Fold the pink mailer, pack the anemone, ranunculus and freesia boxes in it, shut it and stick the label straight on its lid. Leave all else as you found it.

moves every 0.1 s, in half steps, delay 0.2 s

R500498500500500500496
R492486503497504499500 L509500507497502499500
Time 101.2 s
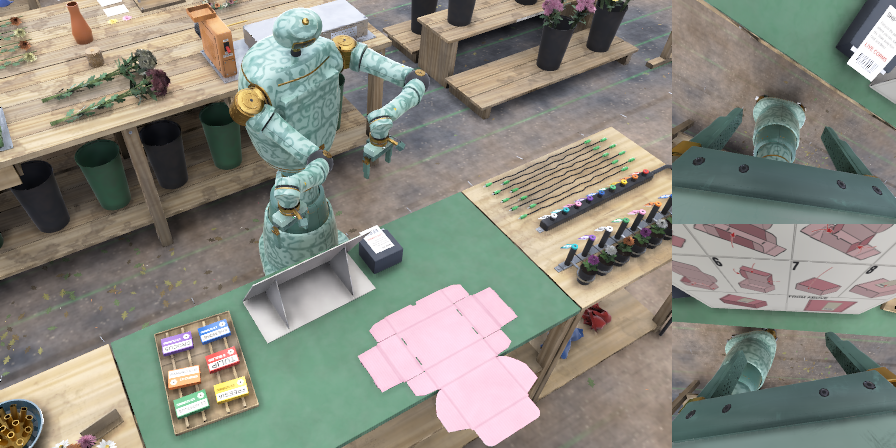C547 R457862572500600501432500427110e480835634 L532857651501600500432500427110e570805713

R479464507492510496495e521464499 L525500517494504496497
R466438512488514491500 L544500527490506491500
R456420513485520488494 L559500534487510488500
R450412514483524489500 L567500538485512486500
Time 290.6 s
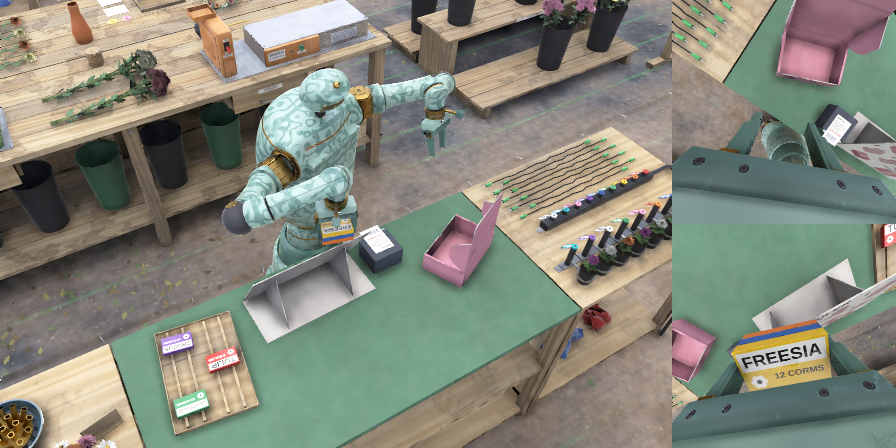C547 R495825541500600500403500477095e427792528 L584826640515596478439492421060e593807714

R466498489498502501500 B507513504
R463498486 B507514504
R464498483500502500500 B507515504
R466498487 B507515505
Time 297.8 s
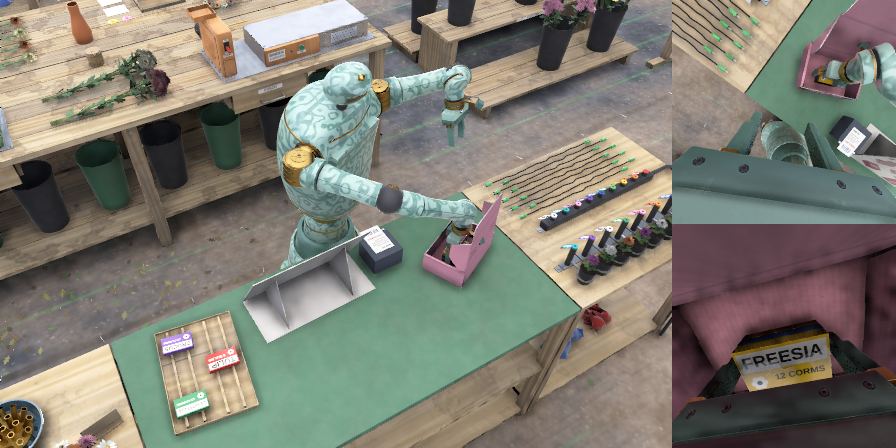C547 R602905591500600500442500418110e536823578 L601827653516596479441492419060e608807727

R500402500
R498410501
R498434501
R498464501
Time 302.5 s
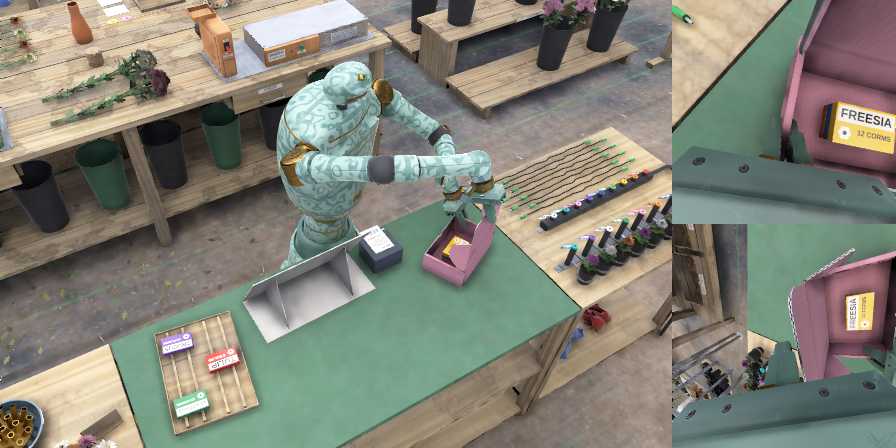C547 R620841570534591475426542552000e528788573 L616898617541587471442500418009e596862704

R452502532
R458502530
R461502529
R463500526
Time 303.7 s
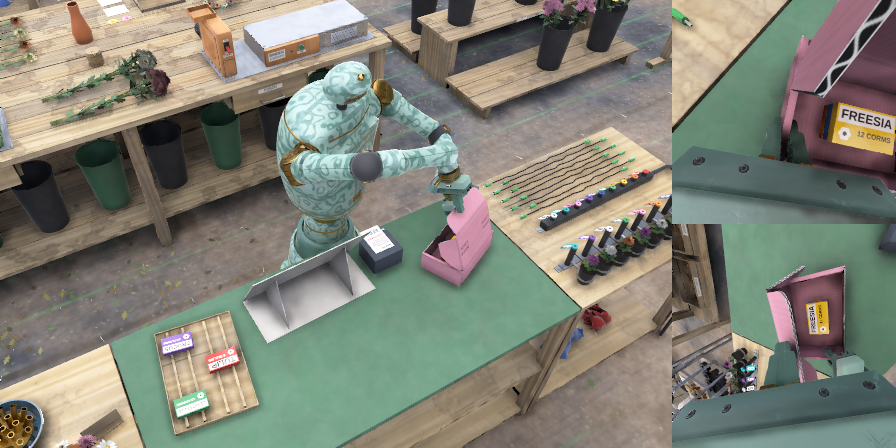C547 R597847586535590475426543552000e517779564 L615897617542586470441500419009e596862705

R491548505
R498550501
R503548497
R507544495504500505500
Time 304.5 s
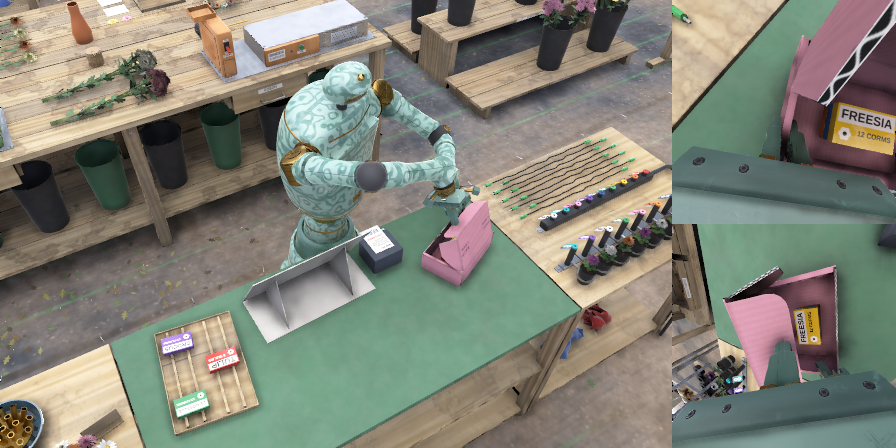C547 R597863586533592477425540553000e521788563 L615898617539587471441500419009e596861704

R528516477
R530508477
R528506477
R518504485
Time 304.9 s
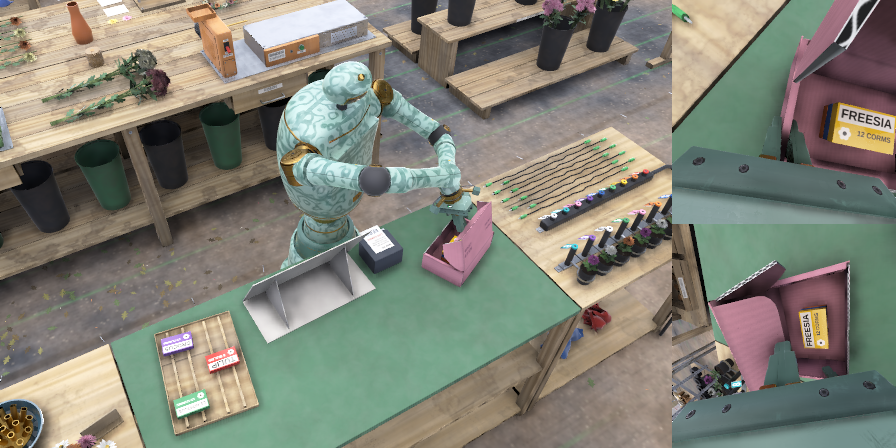C547 R602867582532592477425539553000e524792564 L616898617540587471442500419009e596862705

R508504493
hold
hold
L500498500499500498521
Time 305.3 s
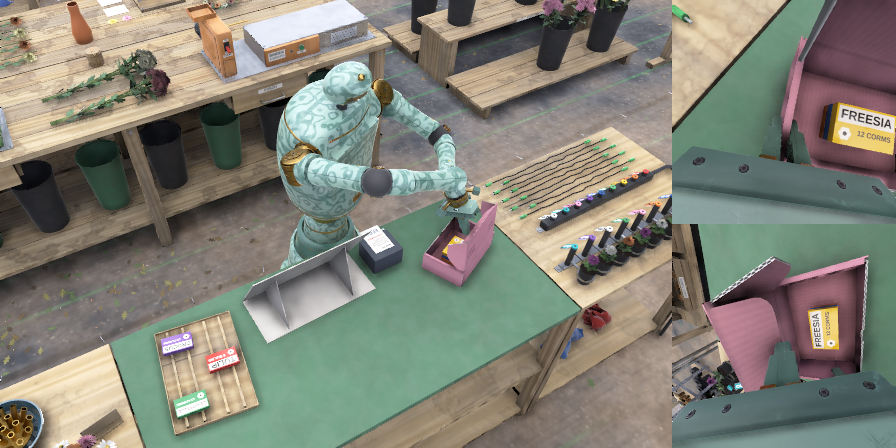C547 R605867580532592477425539553000e525793565 L616898617540587471442500419009e596862705

hold
hold
L498500501
L496496501
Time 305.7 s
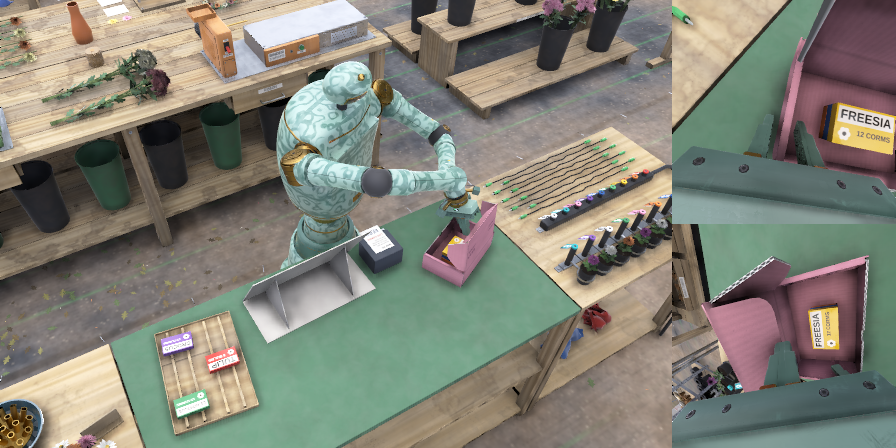C547 R605867580532592477425539553000e525793565 L616897617541587471442500419030e596862705

R493502505 L490474508
R482500510 L484448516
R474500516 L486432522503506501500
R470498517 L494432525503514501508
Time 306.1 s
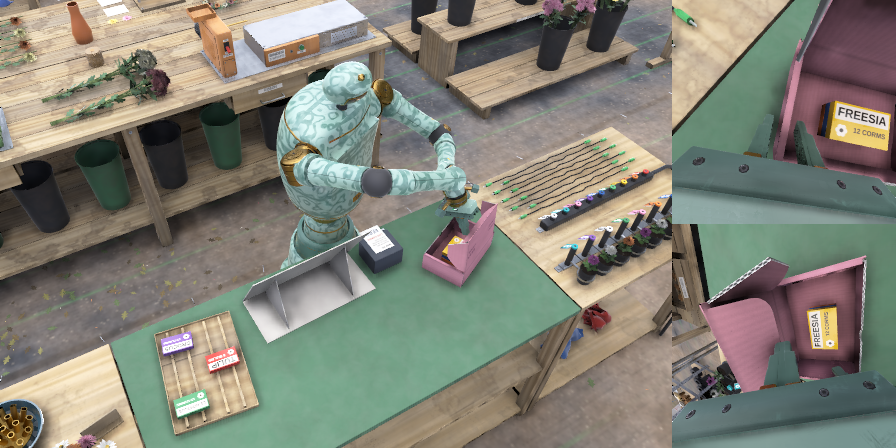C547 R604867581532592477425539553000e524792564 L614892619541586471442500419030e597860706

R467498516 L506444523505526502500
R464496513 L513460519508536504505
R456494507 L519468517508540504500
R451492500 L521470518508540504505
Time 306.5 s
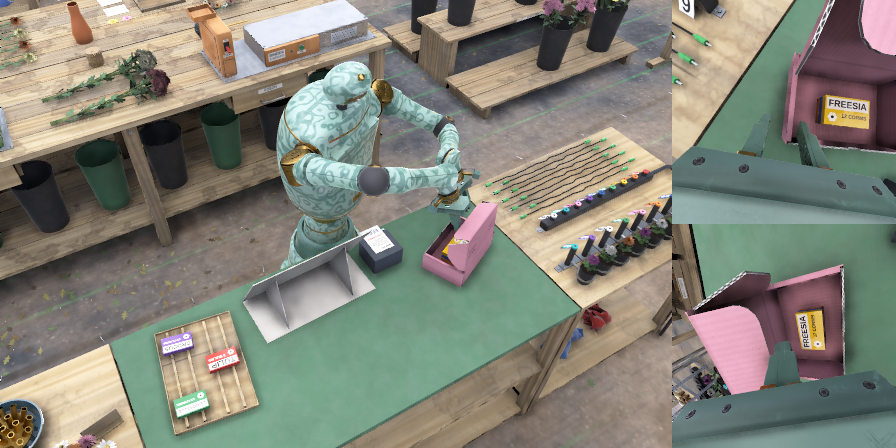C547 R597866584532592477425540553000e521789562 L615881623535588467429502430043e601854710

R450492490503498501500 L521470518507538502500
R455494480503496501514 L523472517505538502506
R461500469504492501500 L523472517508538504500
R468502463506486500519 L522472515508538504505
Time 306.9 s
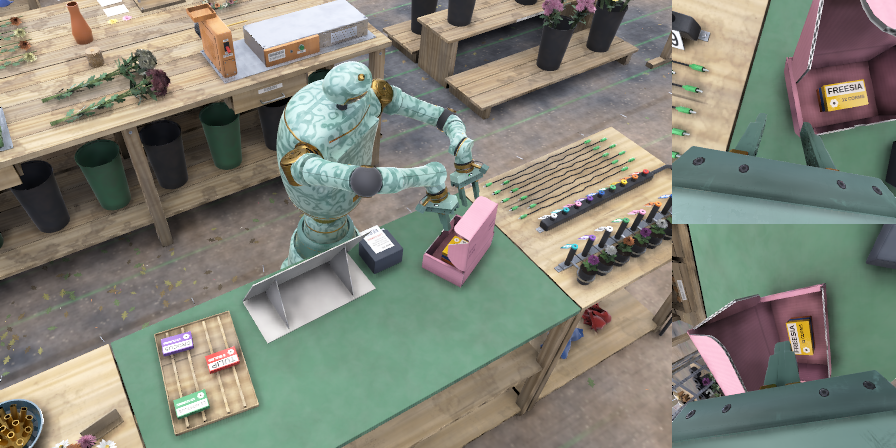C547 R587865583533592479424539552006e514786556 L619875627523590464412503453054e603849716

R472504457509484501500 L523474511507538502500
R474506456509484501510 L524476507507540502500
R475506454509486501500 L522480501504540501500
R475506454508486499510 L518484496504540499503
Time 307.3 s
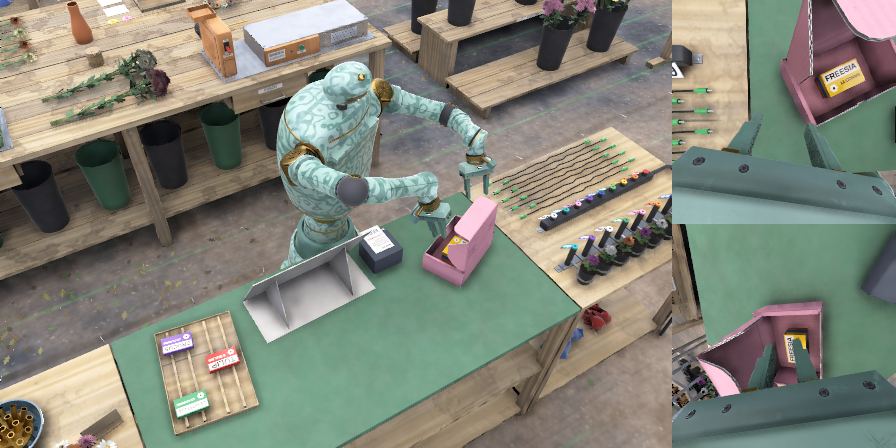C547 R581866574534593487419536546035e504788547 L624870630511593464402503480059e605844716

R476506456508484499500 L514488493501538497500
R476506456508484499511 L514490493501538496500e502502476
R480504456508484499500 L516492490501538496500
R487502458509484501506 L515492488501540496500
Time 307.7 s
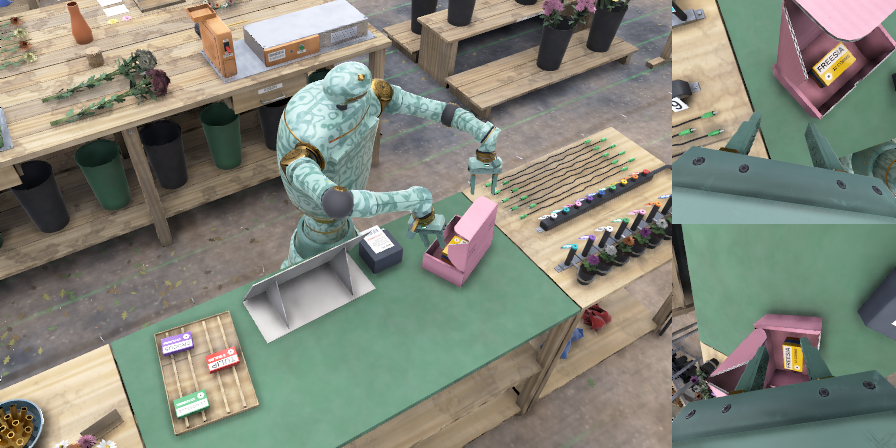C547 R576867564536593497414534538056e493792540 L628867628501593464400505508062e606843712

R497498463510486503500 L514490486501540496500
R506496468511488507500 L516492484501538496504
R517494475510488509500 L516494484501538497500
R527492480510488511504 L516494484501538497504
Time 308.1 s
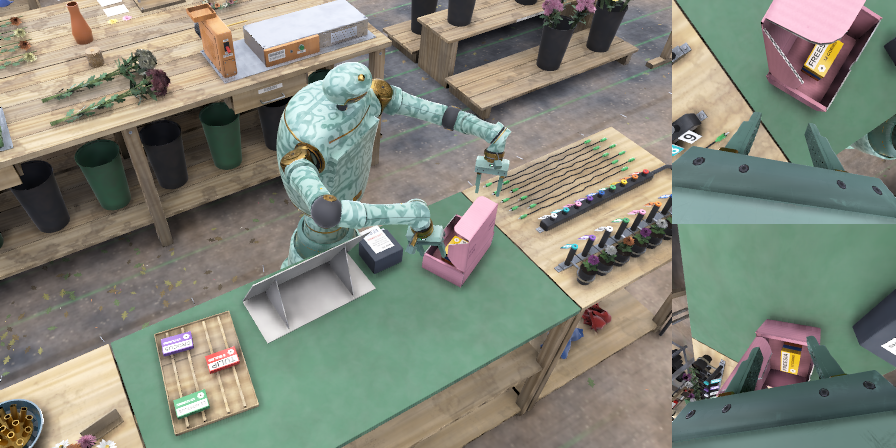C547 R575867556533594507410530532062e489796537 L631865625494594466407507537066e606842705

R532490482510490511500 L516494484501538496500
R534488484512490511504 L514494485501540496500
R535488485512490509500 L514492485501540496500
R535490485510490509500 L515492482501538496500
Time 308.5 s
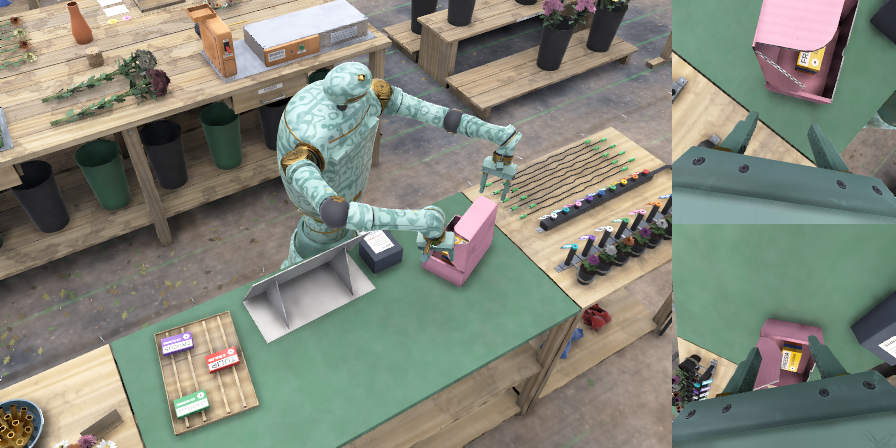C547 R581865552525595517406520526070e497798539 L635864622486594470422508562070e607839696

R529492487507492508500 L516494484501536496500
R525490491507492508500 L514494486501534496500
R519492493506494506500 L509494490501528497500
R513494495503496503500 L504496492499518498500
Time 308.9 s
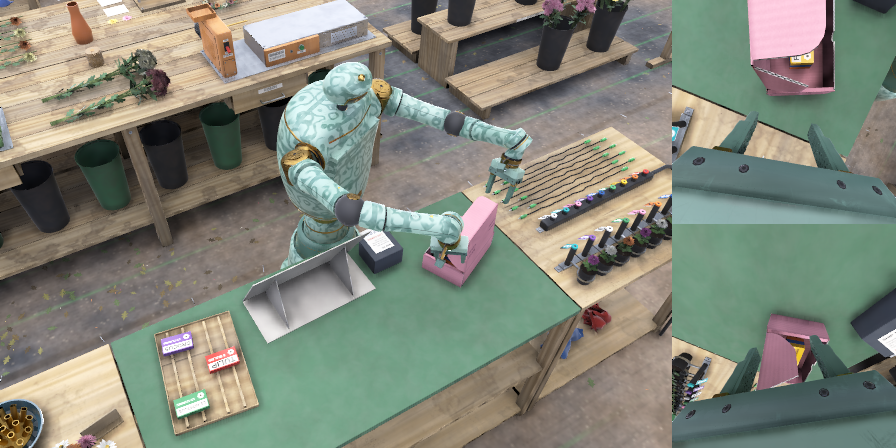C547 R588864549517595525403512521070e507801545 L638863618481595475441509581070e606834687

R505498496 L501496497499508498500
R500498500500500500500 L500498500
hold
hold
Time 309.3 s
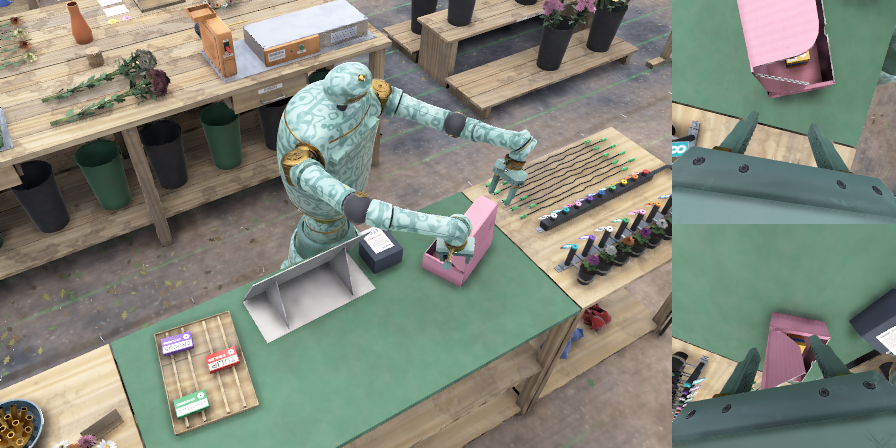C547 R590863548515595527402510520070e511802547 L639863617479595477449510585070e605832683

R513498519500502500490 L488498479500502500490
R527498539500502500487 L476498457500502500487
R536498553500502500500 L466498446500502500500
R534500554 L463498449
R524500549 L463498462499500498500
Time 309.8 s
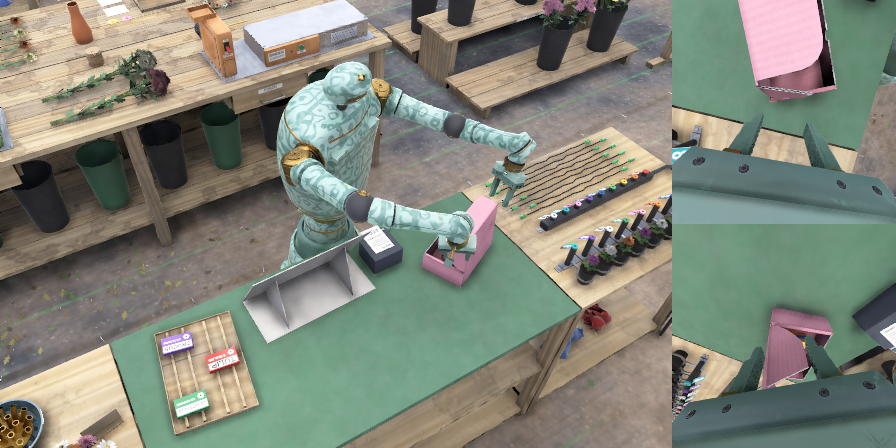C547 R594863554515595527403509521057e515802550 L635863612479595477450510586057e603831678

R511500543497500497500 L464500477497500497500
R496504536495500491500e483482489 L464504494495500493500
R482508532491500486500 L464508506492500488500e503548539
R468514528487500481500 L462514518486500484500
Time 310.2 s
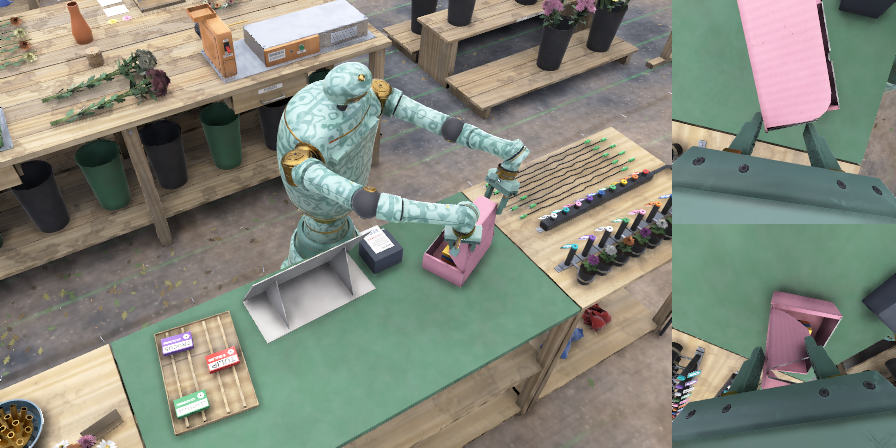C547 R598864563516595526403511521057e516801552 L628863604481595476450511586057e602834677

R461520529484500478500 L461520527484500478500
R463524528483500476500 L461524529482500474500
R463526528482500474500 L463528526481502475500
R464532525481500475500 L466532523481502477500
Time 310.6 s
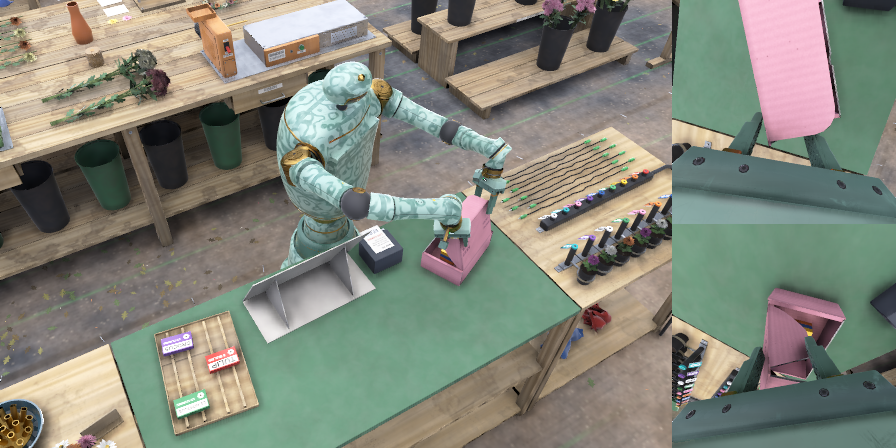C547 R592867569530594516406527519057e505796545 L621866608494594467453527584057e602847691

R468538524481500477500 L468536522483500476500
R472542523483500476500 L471542521482500474500
R475542519483500476500 L476542517481502475500
R480536516486500479500 L481534513484502480500
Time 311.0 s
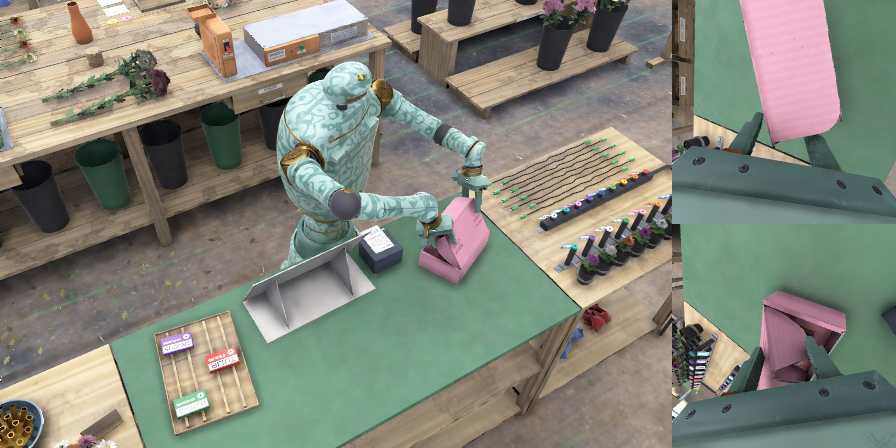C547 R585874574547588503413547514057e500794542 L614873613511588454460546579057e597861703

R487526511491500486500 L486524509491500486500e469538526
R493516505494500494500 L493512505495500493500
hold
hold
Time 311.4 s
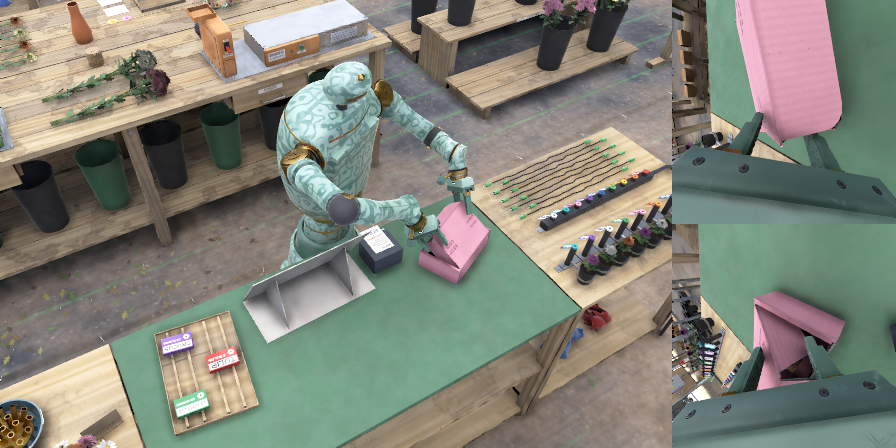C547 R582880577559581496420559509058e500799541 L610880616522581446467559574057e590869710

L500500500500500500500
hold
hold
R480484492504500505507 L512502498500500500515
R461466486506502511515 L522506496
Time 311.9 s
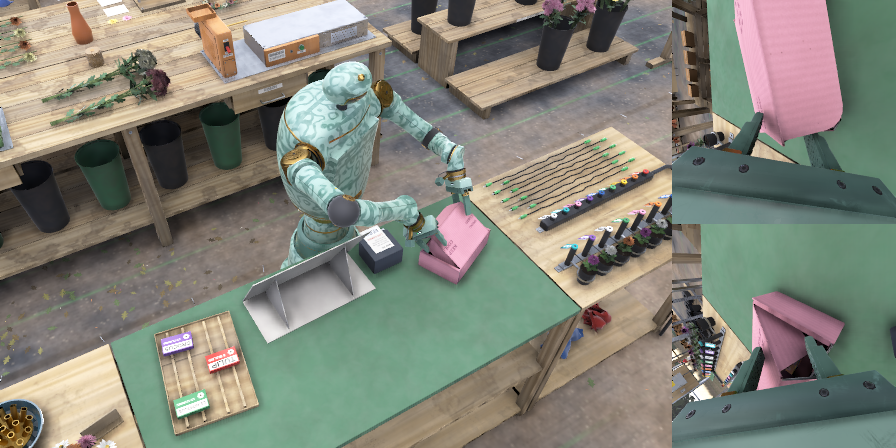C547 R581881577559580495420560508058e500799541 L610880616522581445468559574057e590869710

R459452485510508516500 L520510495
R470448494514512521505 L510516499
R493452505517516524500 L504520501
R514458514516520526505 L503520501
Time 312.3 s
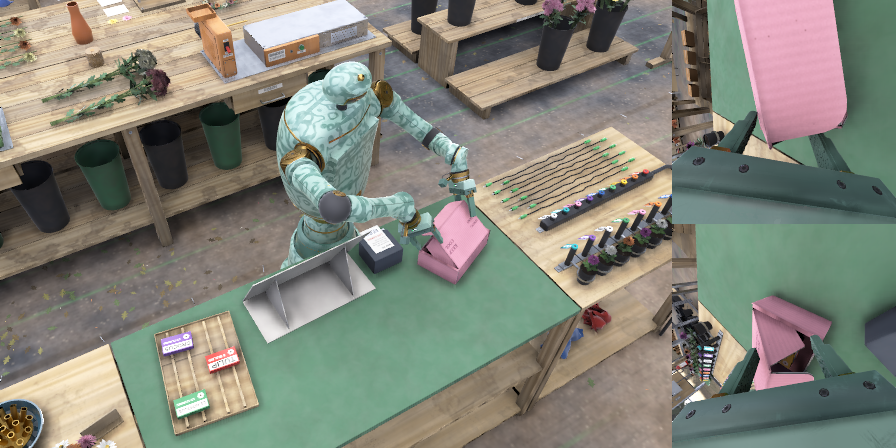C547 R574872575551586499415551516078e493791540 L614882615522580445468559574072e590869710

R524460521516524526500 L501514502
R525462523518524526504
R528470526518524526500
R534478535518524526504
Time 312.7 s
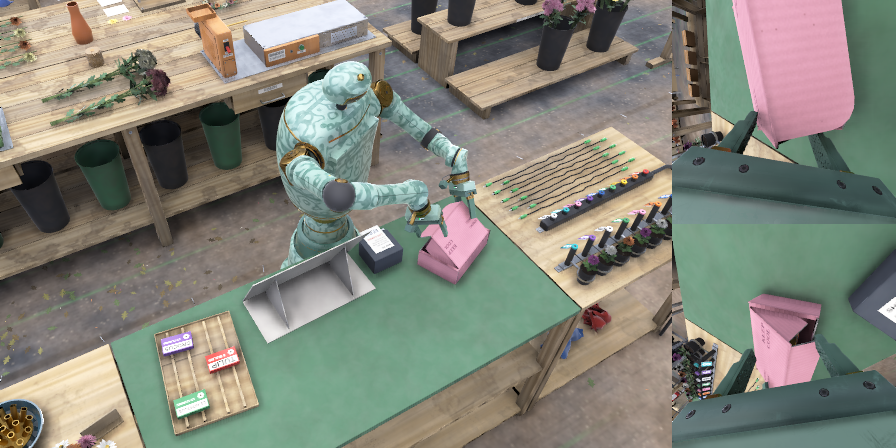C547 R577864579534594503412531535087e499786545 L614883615522580445468560573071e589870710

R544496552515524524500
R552510562514524522500
R546516558510520518500
R534512543507516513500
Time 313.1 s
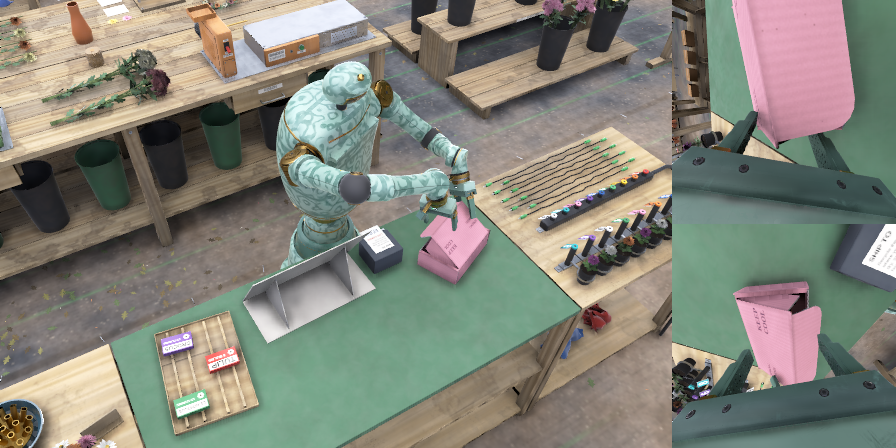C547 R586862589518598510416510553091e513788554 L614883615522580445467559573071e590870710

R519506523
hold
hold
hold
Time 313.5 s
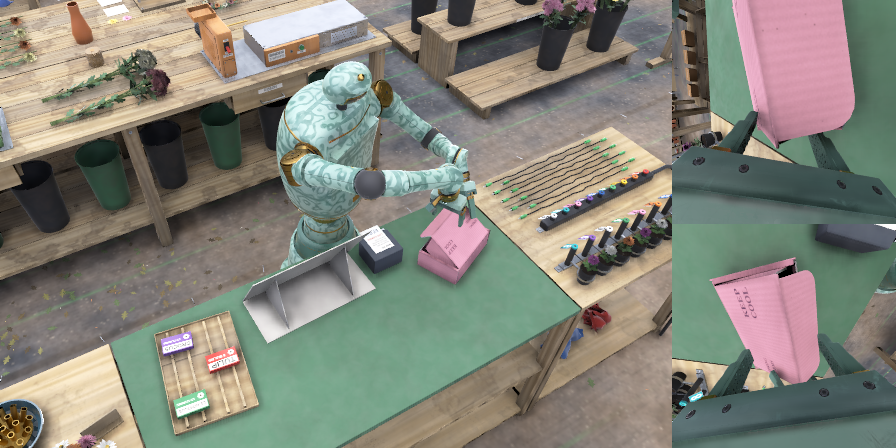C547 R591864595513598512419503559091e520790560 L614883615522580445467559573071e590870710

hold
hold
R503500497
hold
hold
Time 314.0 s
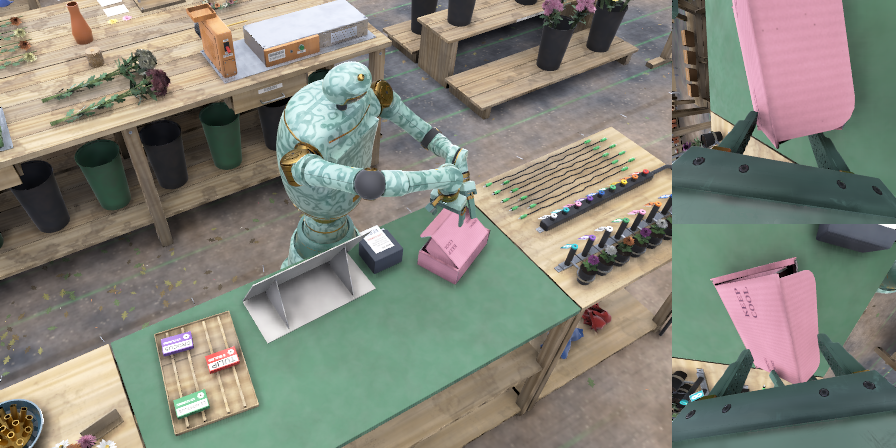C547 R591864594513598512419504559091e520790560 L614883615522580445467559573071e590870710

hold
R502522499500502500500
R501544497
R503554497503502501500
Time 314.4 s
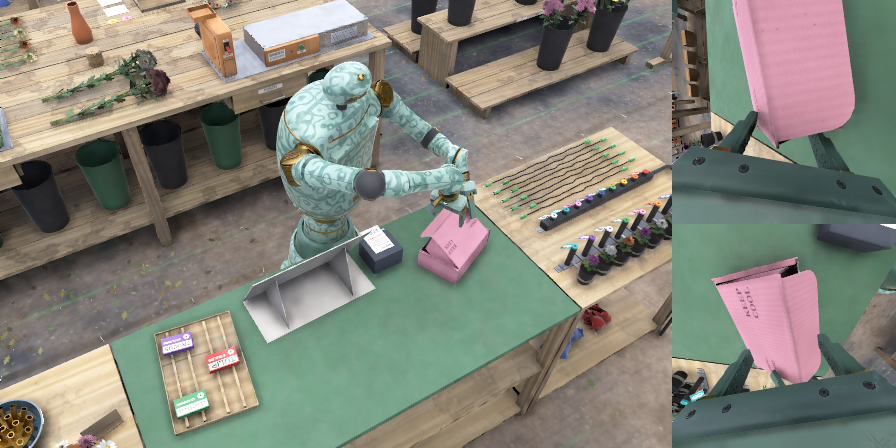C547 R591865594513598512419504559091e520791560 L614883615522580445467559573071e590870710

R505546496503502503496
R509536495505502507500
R512526492505502509495
R515522488508500510500 L500510500
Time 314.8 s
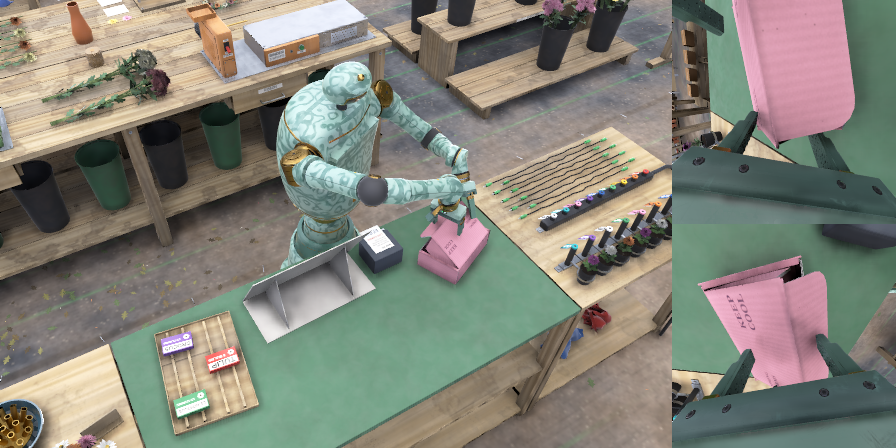C547 R592875593511599514420500560087e523798559 L614883615522581445467559574071e590870710

R517518488508500510495
R517516488508500510500
R515510488507500508500
R512508492
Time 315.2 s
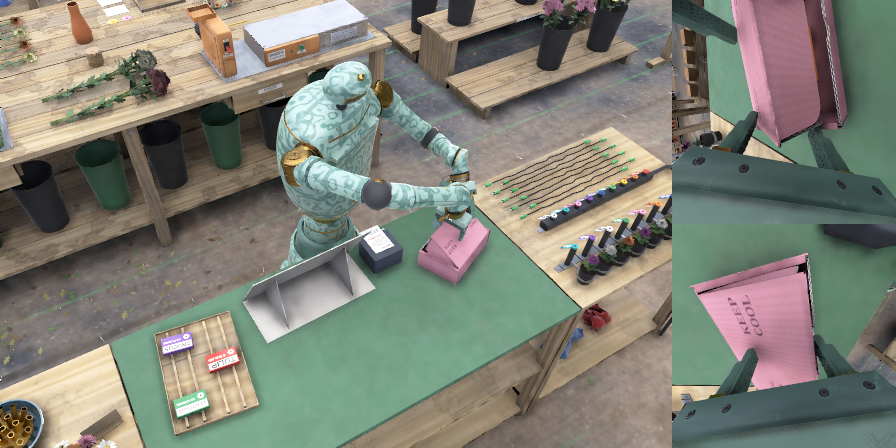C547 R595879591503598520421490560078e526804562 L614884615522581445467559574071e590870710

R507506495
R502512499494502494500
R500520500490502489500
R496528501486500484500
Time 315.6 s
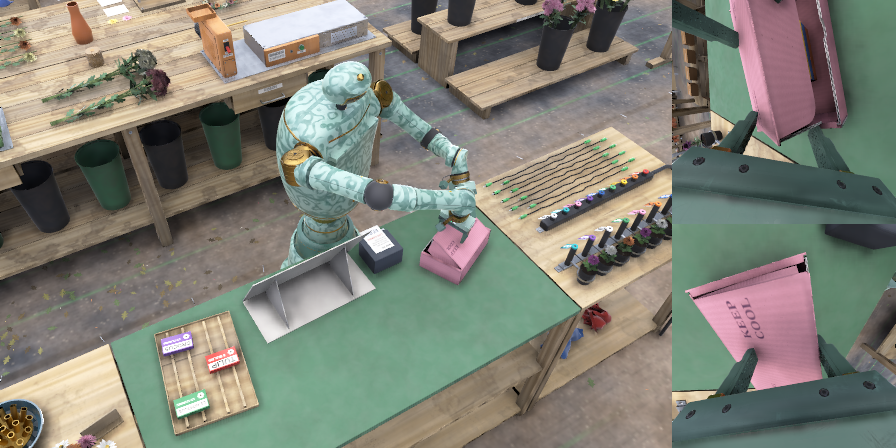C547 R595880590502598520421490560078e527805563 L614884615522581445467559574071e590870710

R495534504485500482500
R497532503488500485500
R496526501494500489500
R498518501499500496500
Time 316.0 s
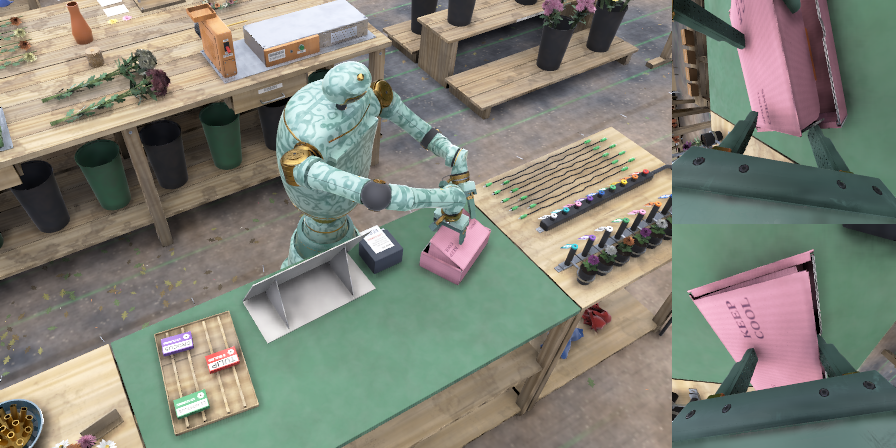C547 R595884591515598509420507560078e525803560 L614884615523580445468559574071e590870710

hold
hold
R498514501504498505503
R499516503504496505500
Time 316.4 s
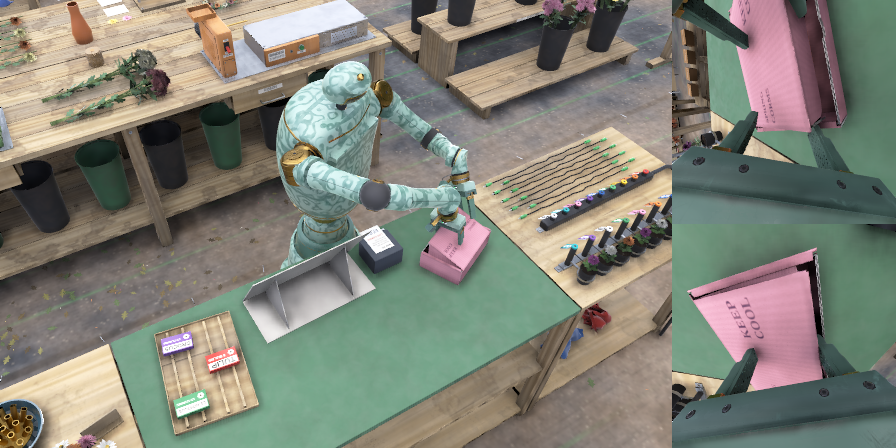C547 R595885591519598507421511560078e524802560 L614884615522580445468559574071e590870710

R501516502506494504500
R499516503506494504514 L500506500
R496516506 L501492497500498500500
R491510510504498505514 L504478499500496500500
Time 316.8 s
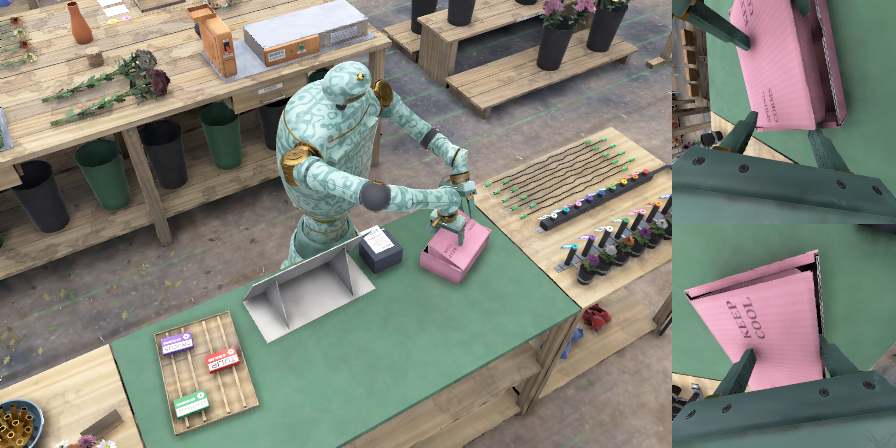C547 R594887591517598509419509558096e524804560 L614884615522581445468559574071e590870710

R487506511 L506470511
R487506511503500503500 L509472525
R489508510502500499500 L508478535
R492512507499500498500 L509482537
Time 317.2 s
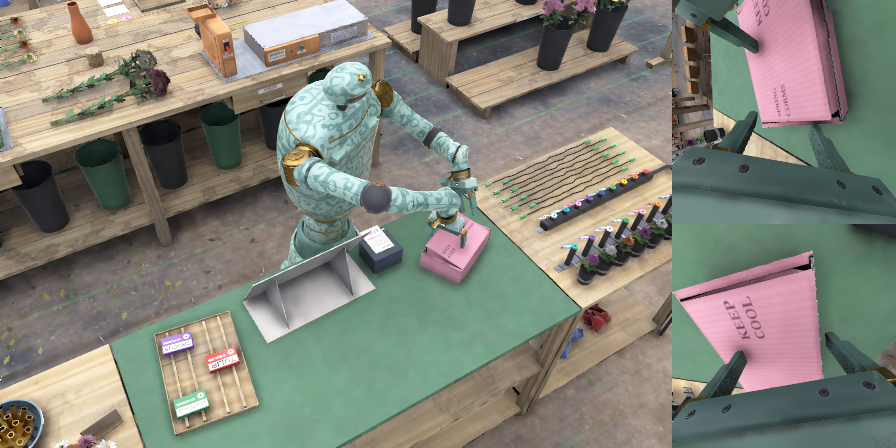C547 R593888593516598510419507558110e524804559 L615879617523581446466559573072e592867711

R495512504497500497500 L509484537
R496514501 L509484537
R496514501 L508484540e501492532
R496514501500500500500 L507482538
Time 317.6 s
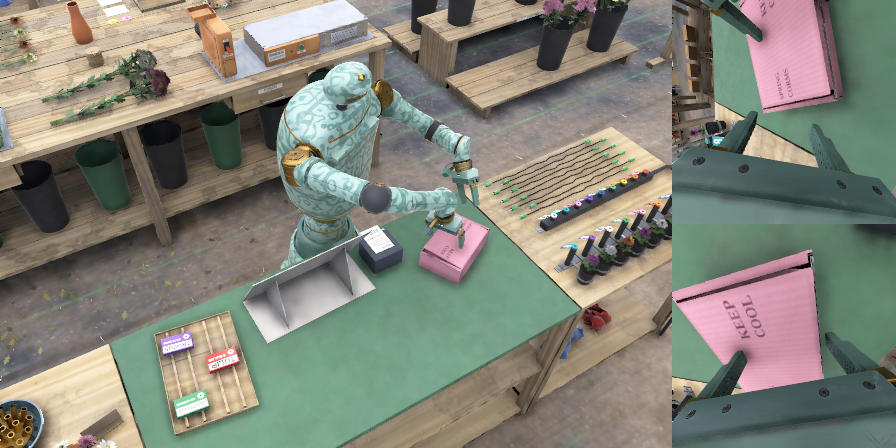C547 R592890593518598508419511557110e524804559 L617875625524581446466559573072e593865719

R496514501 L508484535
R496514501 L508486533
L505492520
R496510501
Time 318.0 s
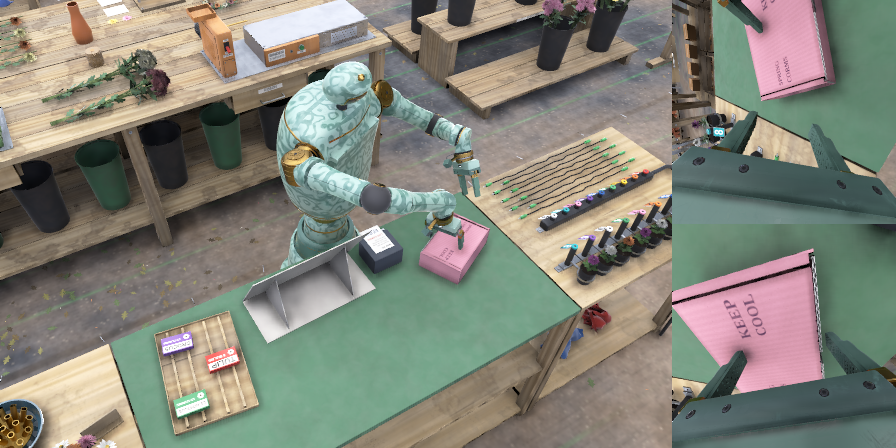C547 R592892593520598507419512557110e524805559 L619872633524580446466559573072e593862725

L502500499
hold
hold
hold
hold
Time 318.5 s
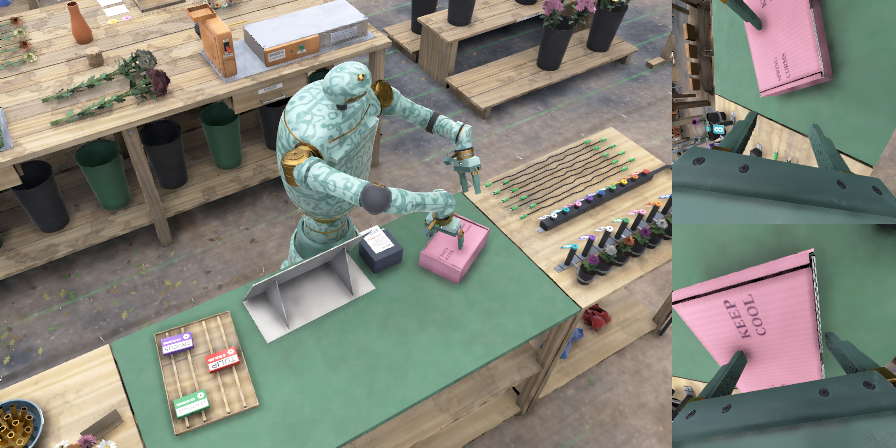C547 R592892593520598507419513557110e524805559 L619871634523581446466559573072e593862726

L501502497
hold
R496508501504500505500 L502500499
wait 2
R496484501
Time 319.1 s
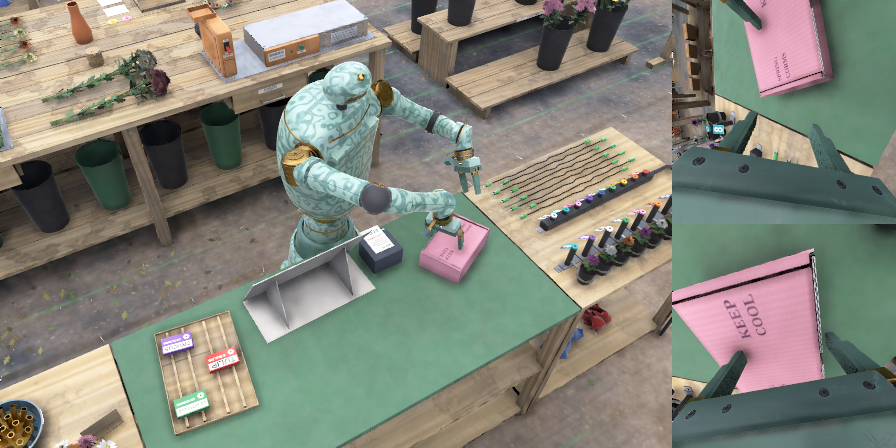C547 R592892593520598507419512557110e524805559 L619871634523581446466559573072e594862726

R494456500503498503500
R485424495501492502500
R470410487496484501495e466430487
R453410476491468499500e453426481
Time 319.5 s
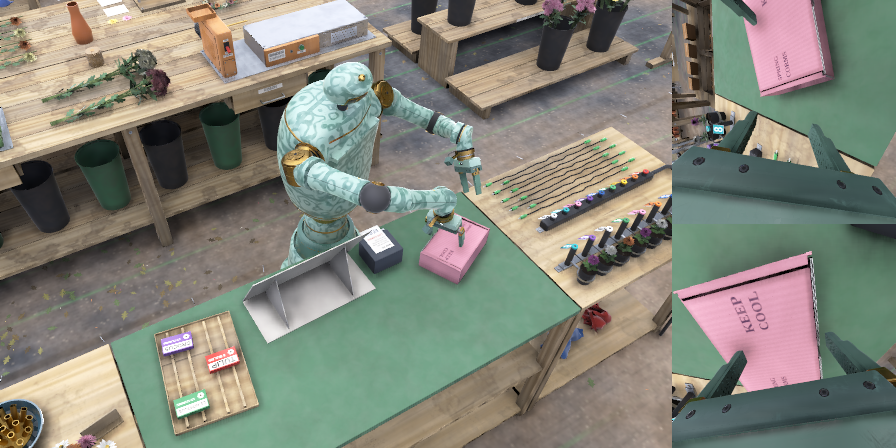C547 R591884592518598508417511555110e522800558 L620872634523581446466559573072e594862726

R442416468487456498493e439434471
R436422463485452499500
R433426462485452499497
R433424462485452499500
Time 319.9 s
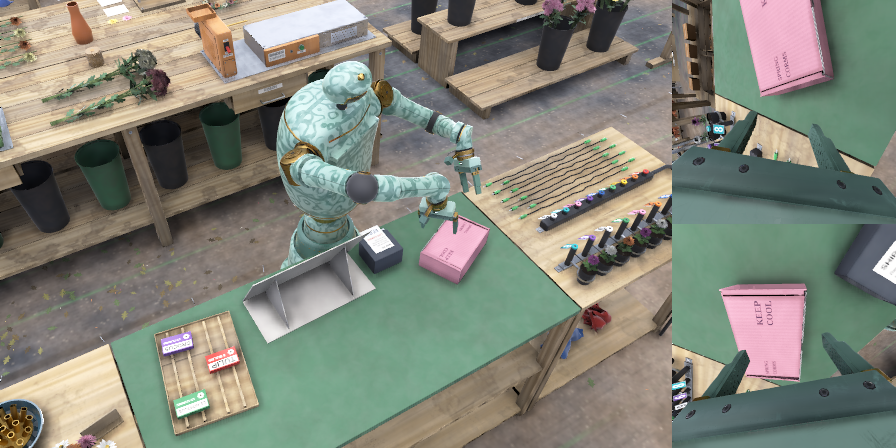C547 R580866586518598505406516530102e510786552 L619872634523581446466559573072e593862726

R432424463485452499497
R433426462485452501500
R433426460485452501496
R433426462487452498500
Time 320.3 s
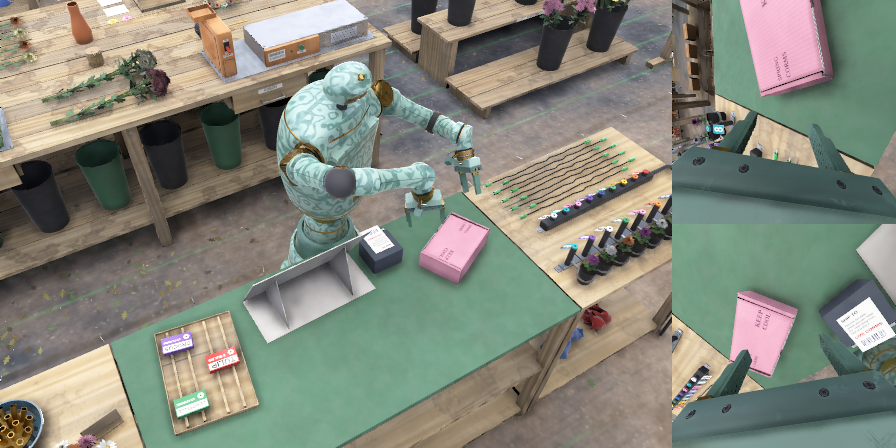C547 R566851578519598500402519494096e493776548 L619871634523581446466559573072e593862726

R433424462487452498497
R433426462485454499500e414492486
R433426462485454499497e416504485
R433426462485452499500e420516484
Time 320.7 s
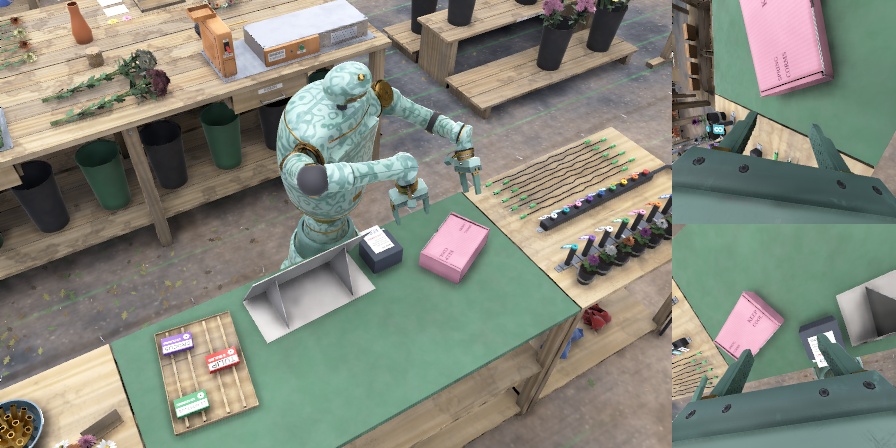C547 R553835570521598497410518460089e474772544 L619871634523581445466559573072e593862726

R433424460485452499495e424526482
R435426461485452499500e433530484
R439430464485456499500e443528488
R449442469487464500500e458522494
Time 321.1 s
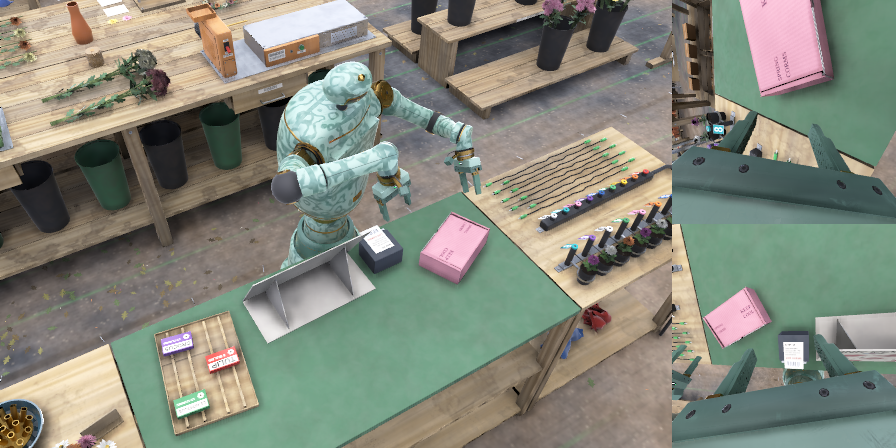C547 R539819562525597494430514430081e458777541 L619871634523581446466559573072e593862726

R462458477490474501500e471516495
R479478488494486502500
R492492496498494501500
hold
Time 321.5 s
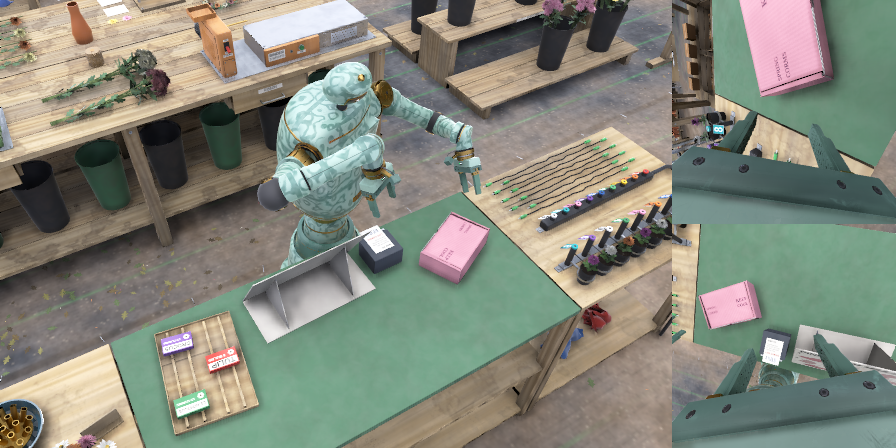C547 R531810557526596493445509417081e451781540 L619871634523581446466559573072e594862726

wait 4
R499498503
hold
hold
hold
